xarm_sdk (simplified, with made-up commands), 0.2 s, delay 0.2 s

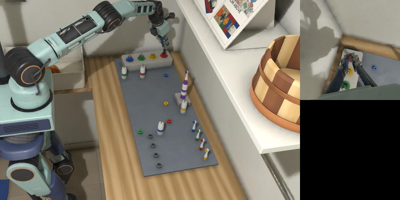R 680 470 123, 35 21 -91, 50 -86 0, 13. Base. Camera 204 -951 1132, 20 69 -69, 97 -22 6
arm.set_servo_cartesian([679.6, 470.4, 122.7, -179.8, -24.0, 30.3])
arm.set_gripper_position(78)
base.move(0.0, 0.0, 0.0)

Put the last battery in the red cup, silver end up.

arm.set_servo_cartesian([679.5, 470.2, 112.2, -179.8, -24.0, 30.3])
arm.set_gripper_position(52)
base.move(-0.2, 0.0, 0.0)
